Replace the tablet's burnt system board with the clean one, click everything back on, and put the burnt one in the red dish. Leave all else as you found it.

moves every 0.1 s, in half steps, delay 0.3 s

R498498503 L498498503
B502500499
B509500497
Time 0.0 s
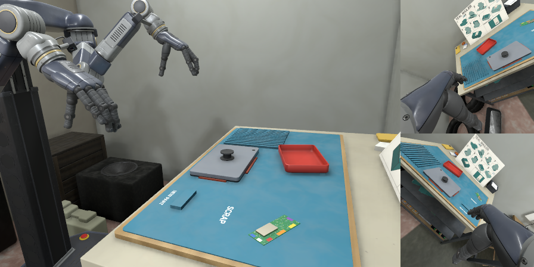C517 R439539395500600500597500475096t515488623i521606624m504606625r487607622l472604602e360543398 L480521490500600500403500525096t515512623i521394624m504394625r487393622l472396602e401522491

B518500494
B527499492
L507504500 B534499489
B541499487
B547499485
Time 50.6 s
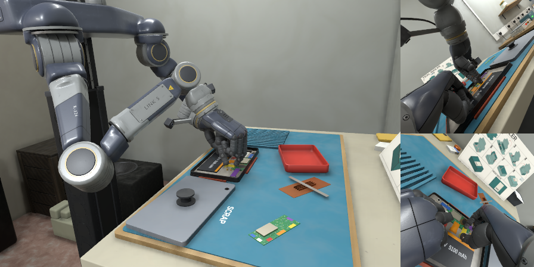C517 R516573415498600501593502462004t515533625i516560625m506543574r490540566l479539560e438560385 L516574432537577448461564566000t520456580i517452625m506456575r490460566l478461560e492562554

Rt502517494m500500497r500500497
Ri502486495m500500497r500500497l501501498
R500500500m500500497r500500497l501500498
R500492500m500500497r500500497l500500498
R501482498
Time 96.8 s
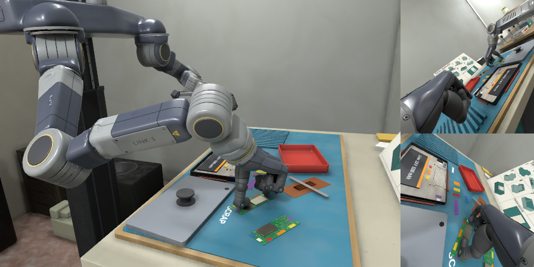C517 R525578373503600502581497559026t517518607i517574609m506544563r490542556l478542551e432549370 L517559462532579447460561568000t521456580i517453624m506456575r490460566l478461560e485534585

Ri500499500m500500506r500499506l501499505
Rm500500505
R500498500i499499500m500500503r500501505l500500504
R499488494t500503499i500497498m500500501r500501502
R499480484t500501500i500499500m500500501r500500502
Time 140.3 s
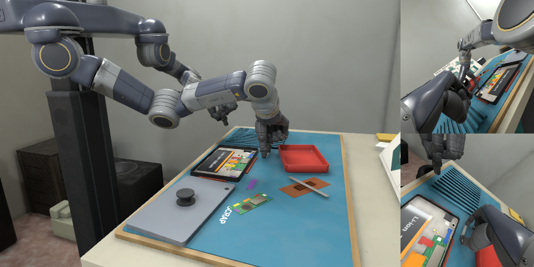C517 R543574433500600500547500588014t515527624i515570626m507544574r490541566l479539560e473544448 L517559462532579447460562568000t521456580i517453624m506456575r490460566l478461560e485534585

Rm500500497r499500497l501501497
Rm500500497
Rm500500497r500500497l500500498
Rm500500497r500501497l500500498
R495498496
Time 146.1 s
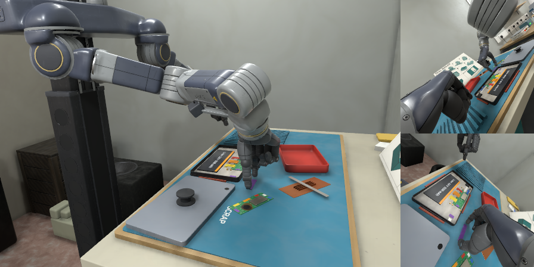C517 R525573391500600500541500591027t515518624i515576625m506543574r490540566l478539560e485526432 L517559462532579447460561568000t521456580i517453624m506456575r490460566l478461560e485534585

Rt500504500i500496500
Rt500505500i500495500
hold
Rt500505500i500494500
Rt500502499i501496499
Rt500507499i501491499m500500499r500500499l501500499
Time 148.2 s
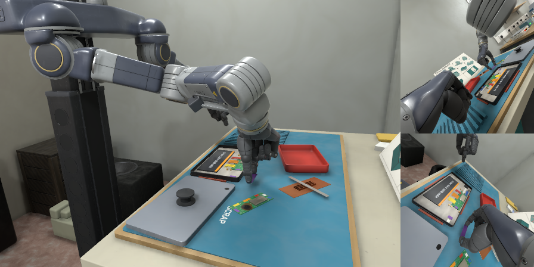C517 R525569391500600500541500591017t515524624i515570625m506544564r490541557l479540552e485524432 L517559462532579447460562568000t521456580i517453624m506456575r490460566l478461560e485534585

R496498502
R491498513e500492517
R483496527e500484534
R477496542e497482552
R471500551e493486557
R472500549e490490555
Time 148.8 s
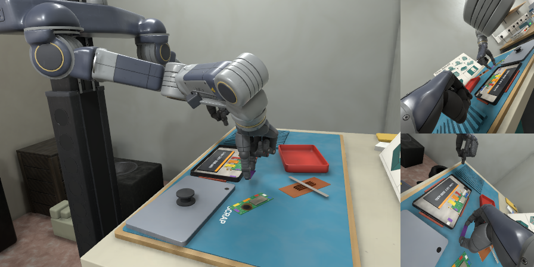C517 R524569393500600500541500591018t515524624i515570625m506545563r490542556l478541551e485523434 L517559462532579447460561568000t521456580i517453624m506456575r490460566l478461560e485534585

R475502541e490494545
R485512524e493498527
R495520506e498498506
R498518499e501496498
R497514498e502492501
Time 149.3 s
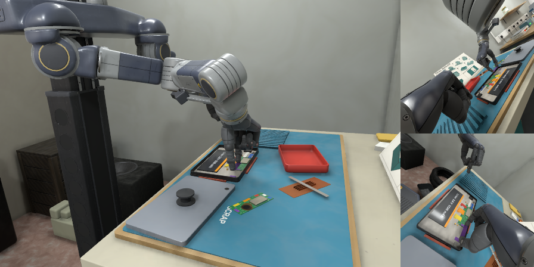C517 R517570406500600500541500591018t515524624i515570625m506545563r490542556l478541551e483520449 L517559462532579447459562568000t521456580i517453624m506456575r490460566l478461560e485534585

R497512500e503490500
R497512500e502490501
hold
hold
hold
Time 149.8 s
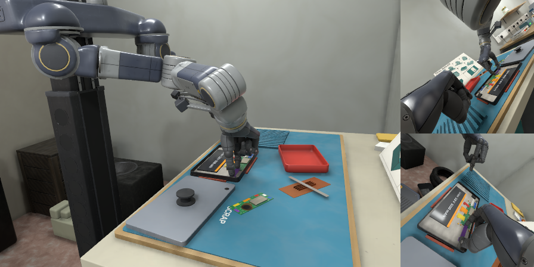C517 R517573406500600500541500591019t515524624i515569625m506545563r490542556l478541551e484518449 L517559462532579447460562568000t521456580i517453624m506456575r490460566l478461560e485534585

hold
R498504499t501511498r500501500
R498500499t501508498i501493498m500499502r500500502l500500501e502488501
Rt500502500i500499500m500498507r500499503l501499503
R496498499t500498500i500503500m500500508r500498507l501498507
R496492499m500501507r500499505l500499504e502488501
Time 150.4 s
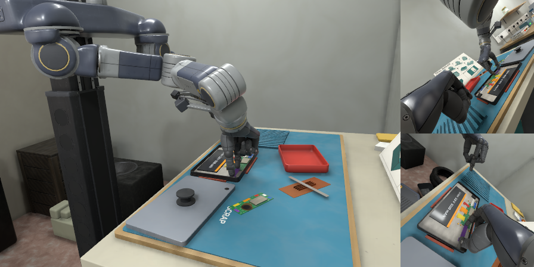C517 R517573406500600500541500591019t515524624i515569625m506545563r490543556l478541551e484517449 L517559462532579447460562568000t521456580i517453624m506456575r490460566l478461560e485534585

R498486499t500497500i500504500m500500502e503482500
R498482499t500499500i500501500m500500502r500500502l500500502e504476498
R497480498m500500502r500500502e503476500
Rr500500502e502488497
R498494499m500500502r500500502l501500501
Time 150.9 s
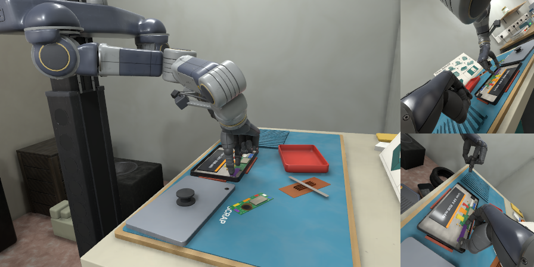C517 R517571406500600500541500591022t515521624i515573625m506544571r490541563l478540557e484513449 L517559462532579447460562568000t521456580i517453624m506456575r490460566l478461560e485534585

Rl501500501
Rr500499501
R497500500
Rt500496501i499505501
Rt500486502i499516502
Rt500475501i500526500
Rt500472498i501526497
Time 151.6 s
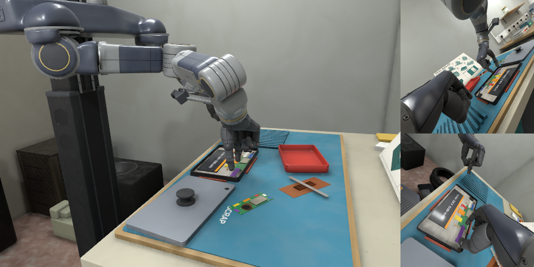C517 R517569406500600500541500591022t515521624i515573625m506544574r490540566l479539559e485510449 L517559462532579447460562568000t521456580i517453624m506456575r490460566l478461560e485534585

Rt500480497
hold
hold
hold
hold
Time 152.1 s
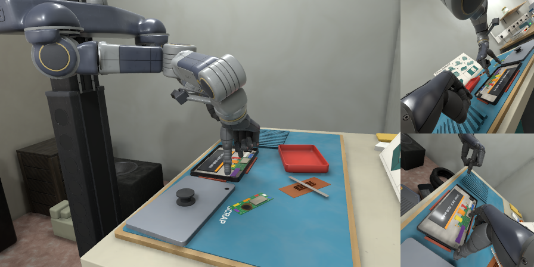C517 R517569406500600500541500591068t515491624i515603624m506544574r490540566l479539559e485510449 L517559462532579447460562568000t521456580i517453624m506456575r490460566l478461560e485534585

R510494490500508500500t500507502i499487502e504480491
R524492480500516500500t500516502i499482498e509464477
R547494465501526498500t500515500i500485495e511470464
R567498452501536498500t500510498i500488486e510486455
R577500445501542498500t500507492i501489485e510494448
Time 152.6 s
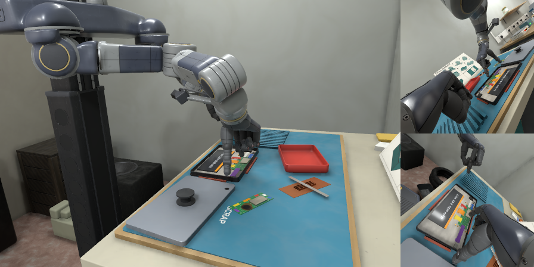C517 R518569405500600500543500590069t515489623i515602625m506544574r490540566l479539559e485508449 L517559462532579447460562568000t521456580i517453624m506456575r490460566l478461560e485534585

R582500441501544496500t501510486i502489489e509508447
R582502441501546496500t501510485i502490496
R580504444502544497500t501511489i501490499
R570504452501538496500t501511495i501489500
R555508461500532497500t501510498i501495500
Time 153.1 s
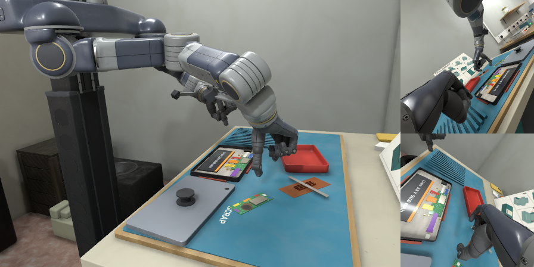C517 R537568392501600501570498571035t516510617i516576608m506544574r490540566l479539559e488505436 L517559462532579447460562568000t521456580i517453624m506456575r490460566l478461560e484534585

R533524475500520497500t501510499i501496500
R513534489500510497500i500498500
R502524497t500503500i500499500
Rt499497500i500496499m500499499r500500499l500500499
Rt500499500i500499500m500499500r500501500l500499500
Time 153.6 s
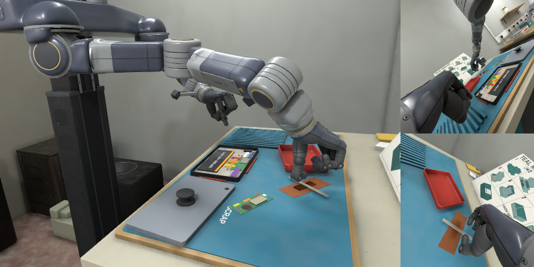C517 R555571380503600502589497545013t517526606i518564608m506544574r490540566l479539559e488509426 L517559462532579447460561568000t521456580i517453624m506456575r490460566l478461560e484534585

Rr500501500
Rt501502500m500500501r500500501l500500501
Ri500499500
Rt500503499i501496499m500500498r500500498l500501499
Rt500501500i500499500m500501500r500500499l501500500
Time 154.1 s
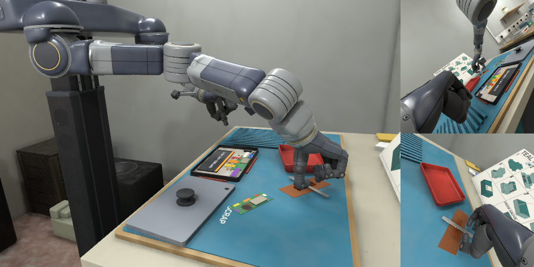C517 R555574380503600502590496544009t517528606i518562608m506543574r490541566l479539559e488510425 L517559462532579447460562568000t521456580i517453624m506456575r490460566l478461560e484534585

Rt500502500i500501500
Rm500500501r500500501
hold
R497500500
R496506502
R492514504e500502503
R493516503e500502500
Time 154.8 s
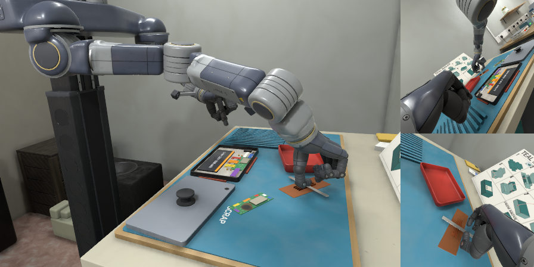C517 R555574380503600502590496544005t518532606i518561608m506543574r490540566l479539560e488510425 L517559462532579447460562568000t521456580i517453624m506456575r490460566l478461560e484534585

R497510500
R500504500
hold
hold
hold
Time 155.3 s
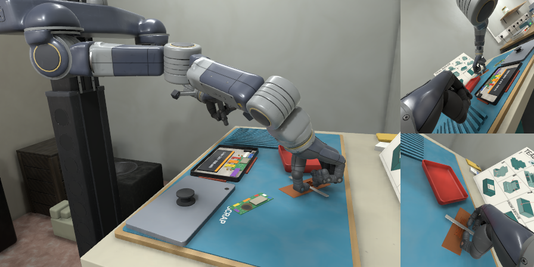C517 R555578381503600502590496544005t518532606i518562608m506543574r490540566l479539560e488511426 L518559462532579447459562568000t521456580i517453624m506456575r490460566l478461560e485534585

Rt499505500i500495500
hold
Rt500504500
Ri501495500
Ri501495500
Rt500501500i500495500
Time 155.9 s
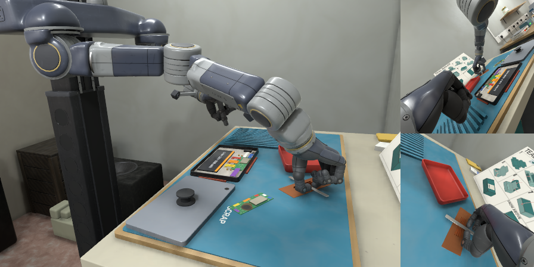C517 R555578381503600502590496544000t517536606i518557608m507543574r490540566l479539560e488511426 L517559462532579447460562568000t521456580i517453624m506456575r490460566l478461560e485534585

R496500499t500500499i500498499
Rt501505497i501495496m500500498r500500498l500500498
Rt501507496i502494495m500500497r500500497l500500497
Rt500503498i501497497m500500497
Rt500502499i500498499m500500497r500500497l500500498
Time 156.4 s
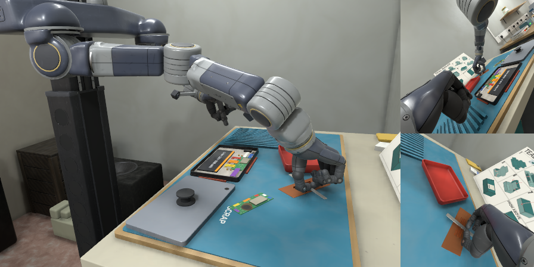C517 R555578381503600502590496544000t518536606i519554608m507543574r490540566l479539559e488511426 L517559462532579447460562568000t521456580i517453624m506456575r490460566l478461560e485534585

Rr500501498l500501498
R498496499i500498499
R498488499
R497482500
R497478500
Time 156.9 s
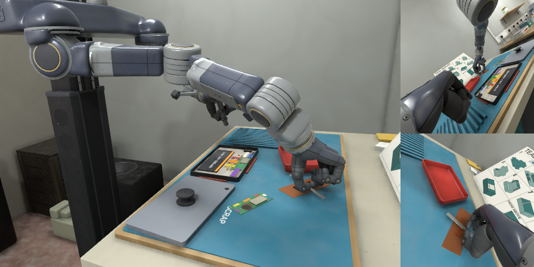C517 R554578381503600502590496544000t518537606i519554608m507543570r490541562l479540556e488511426 L517559462532579447460562568000t521456580i517453624m506456575r490460566l478461560e485534585

R497482500
R497490500
hold
hold
hold
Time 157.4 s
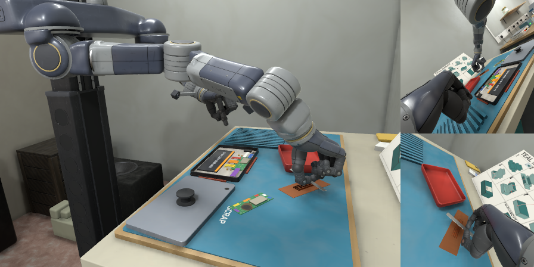C517 R554574381504600502590496544000t518537606i519554608m507543569r490541561l479540555e488509426 L517559462532579447460562568000t521456580i517453624m506456575r490460566l478461560e485534585

Re498520499
Re497540498
Re494548498
R497500500500500500500e492552494
Re490548493
R498500499e488546489
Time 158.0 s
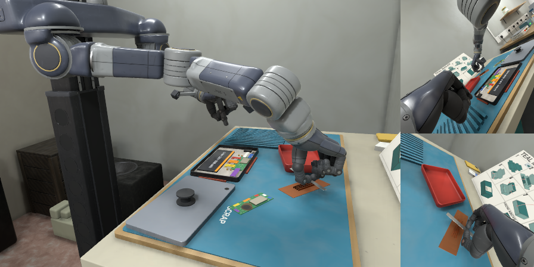C517 R554573381503600502590496544000t518537606i519554608m507543569r490541561l479540555e488513427 L517559462532579447460562568000t521456580i517453624m506456575r490460566l478461560e485534585

Re486546485
Re486542482
Re484540481
Re484538478
Re483536476
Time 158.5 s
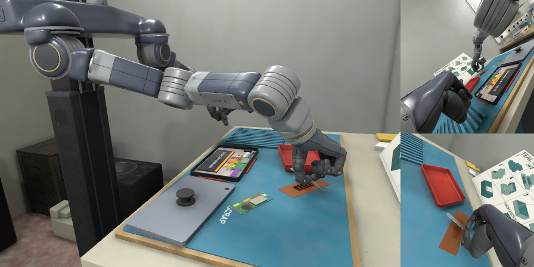C517 R555574381503600501590497544000t518537606i519554608m507543569r490541561l479540555e485527425 L517559462532579447460562568000t521456580i517453624m506456575r490460566l478461560e485534585

Re482534474
Re481532472
R493490503500502500500e482526477 L504502495500504500500
R490476507500504500500t500503499i501496499e489516495 L513508485500508500500
R479472522501512498500 L523516475500514500500
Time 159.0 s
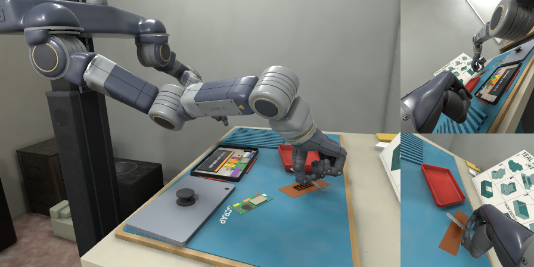C517 R555574381503600501590497544000t518537606i519554608m507543569r490541561l479540555e480537420 L517559462532579447459561568000t521456580i517453624m506456575r490460566l478461560e485534585

R461486541501522498500 L531522468500518500500
R443496555500532500500i500497498 L529522469500518500500
R431500568500540503500t500504498 L520516475500514500500
R425500574502544501500 L512508484498508499500
R422500574500544500500e422556577 L505502494
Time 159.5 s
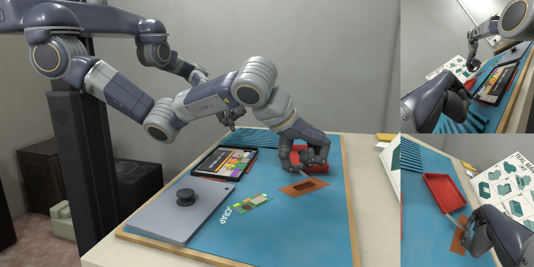C517 R548569387504600501595496532000t518536606i520553608m507543569r490541561l479540555e475546424 L523563456525579444468561572000t521456580i517453624m506456575r490460566l478461560e494531582

R422500574499544502500
R426500572500544503500
R436502562502538501500
R452508546502530501500
R470518528502518501500
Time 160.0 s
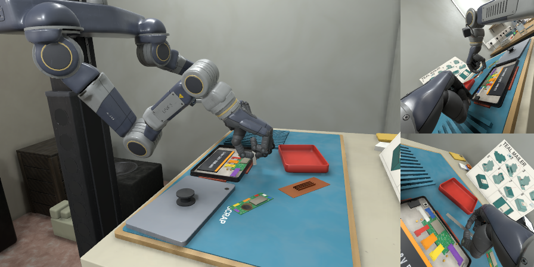C517 R528569408504600499600496491000t518537606i519554608m507543569r490541561l479540555e454563445 L526565453522579442472562573000t521456580i517453624m506456575r490460566l478461560e499530579

R486528509500508503500
R496526499
hold
R497502500
R497500500
